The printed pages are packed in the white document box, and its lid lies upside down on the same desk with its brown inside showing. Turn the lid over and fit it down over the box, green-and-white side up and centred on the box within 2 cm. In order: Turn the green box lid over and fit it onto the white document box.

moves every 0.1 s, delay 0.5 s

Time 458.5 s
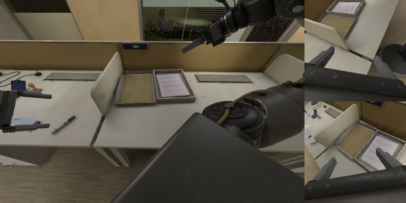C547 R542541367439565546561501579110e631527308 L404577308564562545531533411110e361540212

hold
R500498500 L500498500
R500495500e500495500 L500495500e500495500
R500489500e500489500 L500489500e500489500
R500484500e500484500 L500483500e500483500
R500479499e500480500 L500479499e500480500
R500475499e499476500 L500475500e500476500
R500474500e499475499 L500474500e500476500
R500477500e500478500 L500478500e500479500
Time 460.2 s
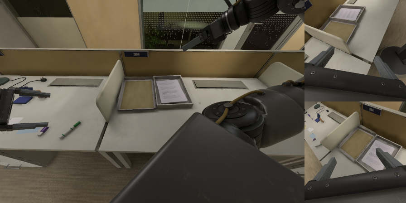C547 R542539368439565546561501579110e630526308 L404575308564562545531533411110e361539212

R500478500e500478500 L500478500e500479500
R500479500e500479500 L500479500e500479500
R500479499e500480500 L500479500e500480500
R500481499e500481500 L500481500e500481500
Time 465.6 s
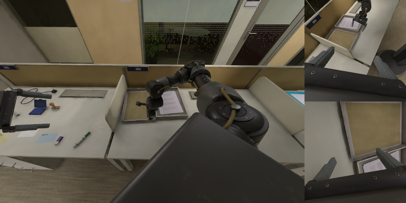C547 R492653362478591535490462592102e557572369 L404577308564562545531533411110e361540212

R472536502498500505500
R475533502498500505493
R479530503498500504500
R484526504499499503493
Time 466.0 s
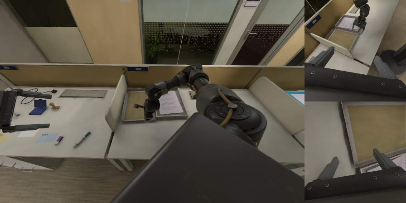C547 R485663362474591533492464593095e556579367 L404577308564562545531533411110e361540212

R488523504
R492520505500500501493
R494517505e492506498
R495513505500500500493
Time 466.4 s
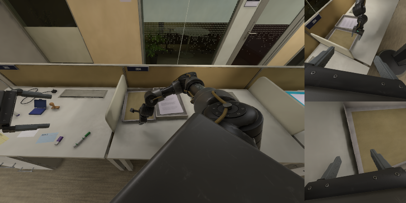C547 R474678364469590530495466594075e552588364 L404577308564562545531533411110e361540212

R496509504
R497506501500500501493
hold
R498505502501500500493
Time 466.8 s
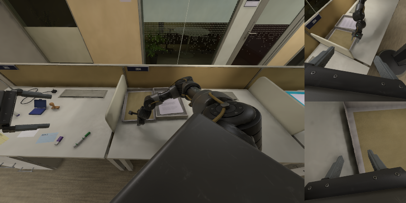C547 R471686366468590530494467594061e549593362 L404577308564562545531533411110e361540212

hold
R498503503501501500493
R498503503501501501500
R499502502501500501493
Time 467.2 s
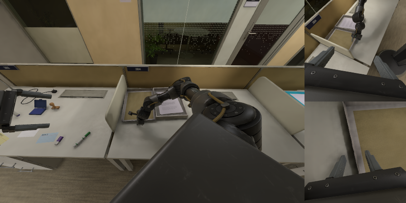C547 R470687367467590529494467594052e547593363 L404577309564562545530533411110e360540213

hold
R499501501501500501493
hold
R500500500500500500493
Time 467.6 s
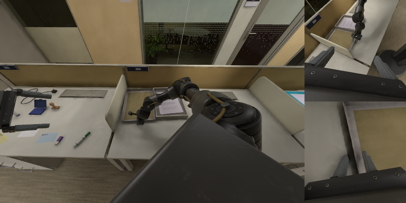C547 R470687367468590529494467594039e547594363 L404577308564562545531533411110e361540213

hold
R499500500500500500493
hold
R500499499500500500496
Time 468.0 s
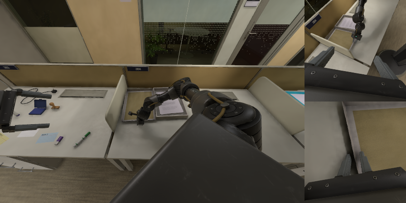C547 R470688367467590530494466594024e548594362 L404577308564562545531533411110e361540212

hold
R500500500500500500497
R500500500
R500497500
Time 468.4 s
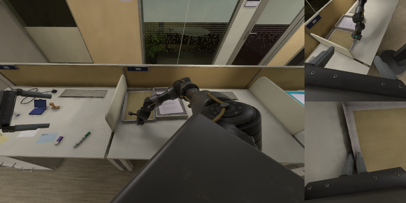C547 R470688367467590530494466594004e547594362 L404577308564562545530533411110e361540212

R500492500500500500500
R500484501
R500476500501500500504
R500472500
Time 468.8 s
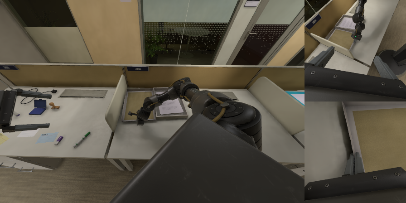C547 R470688367467590530494466594001e547594362 L404577308564562545530533411110e361540212

R500471500502500500500
R500475501
R500482500
R500491500
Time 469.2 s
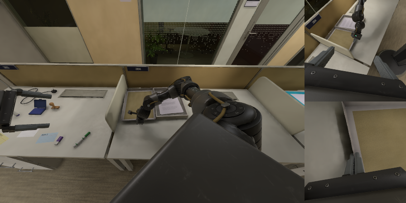C547 R470682367467590530494467594001e548591363 L404577308564562545531533411110e361540212

hold
R500499500
R500499500502500500500
hold
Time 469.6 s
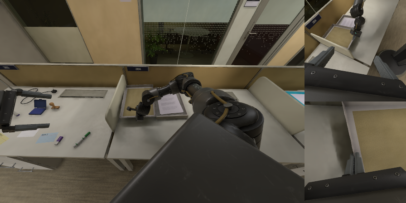C547 R470672367467589531494466594001e549586365 L404577308564562545531533411110e361540212

hold
R501497500501500502500
R502494501501501504500
R504489502501501508500
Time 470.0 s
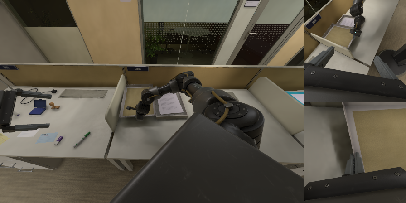C547 R470672367467589531494465594001e549586365 L404577308564562545531533411110e361540212

R504485502501501511500
R507480502501502514500
R508476503501503517500
R510474504501503519500
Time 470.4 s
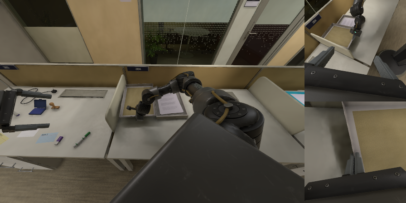C547 R471671367465588532496465593001e551585365 L404577308564562545531533411110e361540212

R511474504501502520500
R512475505501502520500
R512476505501503520500
R513478505501503520500
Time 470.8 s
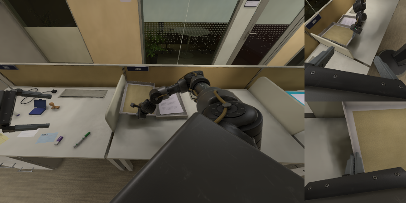C547 R473662368448579533506465593001e566584364 L404577308564562545531533411110e361540212

R514479505502503520500
R514479505502503520500
R515479505501502520500
R516480505501502521500
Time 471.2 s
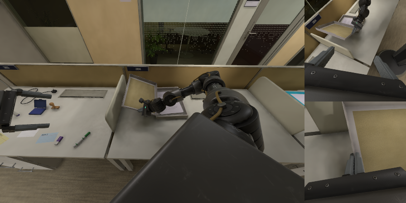C547 R477653370432564535517468593001e583582358 L404577308564562545531533411110e361540212

R517481504501502521500
R517482503501503520500
R517483503501502520500
R518484503500502520500
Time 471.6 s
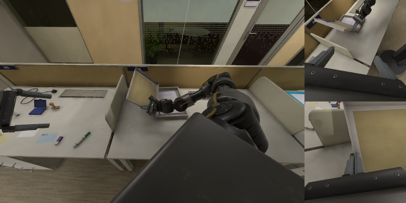C547 R483645371418543538528473592001e593581353 L404577308564562545531533411110e361540212

R519485502500502520500
R520485502500502520500
R520485502500502520500
R521485502500501520500
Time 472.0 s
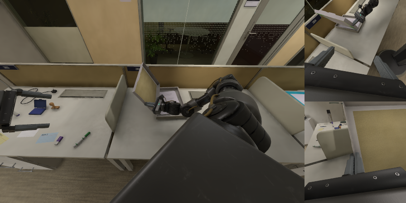C547 R490638373410518540537483591001e598583350 L404577308564562545531533411110e361540212

R520485502500502520500
R521485502500502520500
R521485501499502520500e502523483
R521484501498502520500e505524479
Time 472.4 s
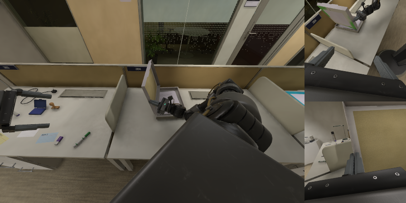C547 R498632374410493542543495590001e599588346 L404577308564562545531533411110e361540212

R522485501498503519500e506525476
R522485502498503519500e506525474
R522485502498502520500e506526471
R522485502497502520500e504527469
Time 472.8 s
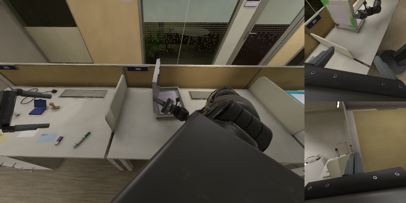C547 R508625375417466545544511589001e598597342 L404577308564562545531533411110e361540212

R523486502497503520500e502527467
R523487503497503519500e499526468
R522488503498503519500e496527468
R521490504497503519500e492527468
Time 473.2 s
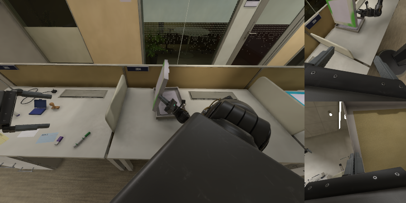C547 R517619375431447549541527587001e601606331 L404577308564562545531533411110e361540212

R520492505496504519500e489527468
R519493507496504519500e485527468
R518495507496504519500e482527468
R517496507496504519500e479526468
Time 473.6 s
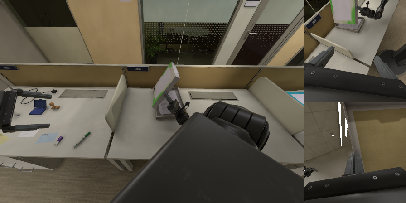C547 R526614377449434554535542584001e601617318 L404577308564562545530533411110e361540212

R517498507495505519500e476525469
R516500508495505519500e471524470
R515503510495505519500e466523472
R513506511496505518500e462522477
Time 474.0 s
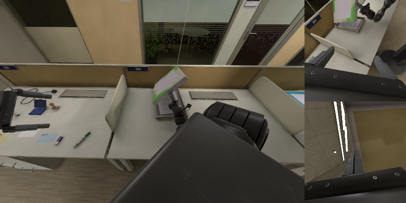C547 R533612379468427561527554579001e596628305 L404577308564562545530533411110e361540212

R511509512495505518500
R510512513495506518500
R509512513495506517500
R508511511496505514500
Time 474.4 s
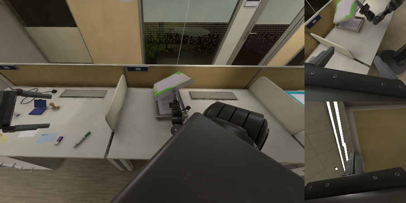C547 R540613383492427568516566573001e585638293 L404577308564562545531533411110e361540212

R506509509497504511500
R504507506498503508500
R502504504499502506500
hold
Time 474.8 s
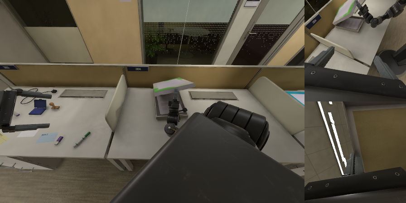C547 R544617388515434573504574567001e570644289 L404577308564562545531533411110e361540212

R501499500
hold
hold
R500499500
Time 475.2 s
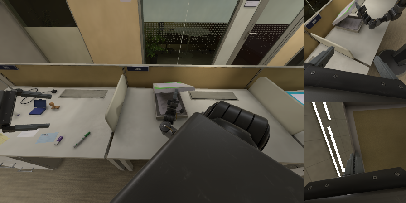C547 R546620391526440575497577563001e562646290 L404577308564562545531533411110e361540212

R500501500
R500505500
R500511499
R500517499500500500500
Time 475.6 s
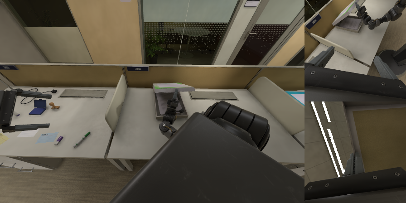C547 R546620391527440575497577563001e562646290 L404577308564562545531533411110e361540212

R500520497498500500510
R500519495497500500508
R500517491495499499526
R500515488492498498500
R500516486488497498526
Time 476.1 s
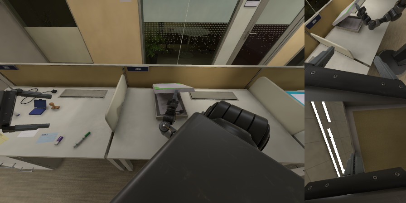C547 R546624391527440575497577563001e560646289 L404577308564562545531533411110e361540212

R500517486485496497500
R500520488484495496508
R499522489484494496500
R499524490483493497506
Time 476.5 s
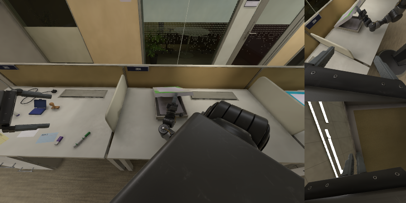C547 R546631389525444579497581559020e562646284 L404577308564562545531533411110e361540212

R499525490483493497500
R498526491483492497505
R498527491483492497500
R499528491483493498500
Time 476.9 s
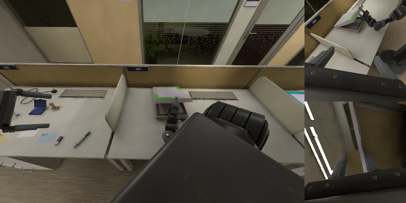C547 R546639384518461590498592540047e572644276 L404577308564562545530533411110e361540212

R499529490483493499500
R499530490484493499500
R499529491484494499500
R500528494485496499500e515491505
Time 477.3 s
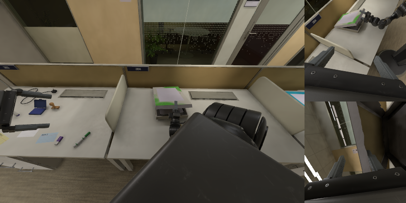C547 R545651379506486599499599514059e583640271 L404577308564562545531533411110e361540212

R500525498486498500500e511494507
R500524500487499500500
R499522501488499499500
R500520501489500499500
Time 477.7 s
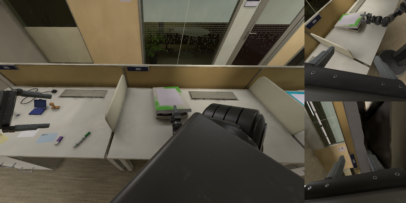C547 R545663376497509600501600491059e591636269 L404577308564562545531533411110e361540212

R500516501490500499500
R500513500492500500500
R500509500495500500500
R500506500497500500500
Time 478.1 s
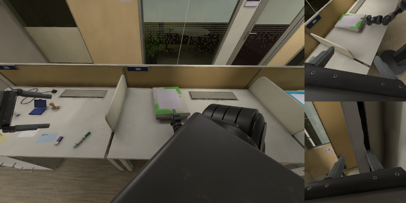C547 R545672375495525597501597475059e594634271 L404577308564562545531533411110e361540212

hold
hold
R500499500
hold
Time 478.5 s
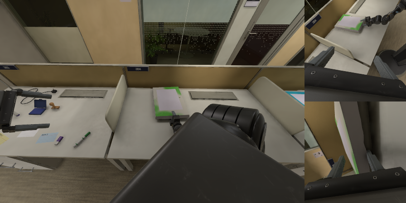C547 R545679375495537593502593463059e595634274 L404577308564562545531533411110e361540212

hold
R500499498
R500497495
R501495489
R501492485500500500508
R501486483
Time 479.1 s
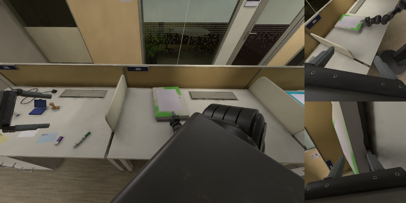C547 R545680375495539592502592461059e595634274 L404577308564562545531533411110e361540212

R501480483500500500525
R501470486
R501462490500500500521
R501458494
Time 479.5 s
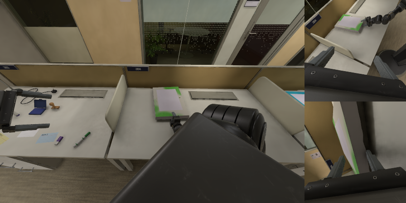C547 R545678372495539592502592461058e596633271 L404577308564562545531533411110e361540212

R500459497500500500512
R500467499
R500477500
R500489500
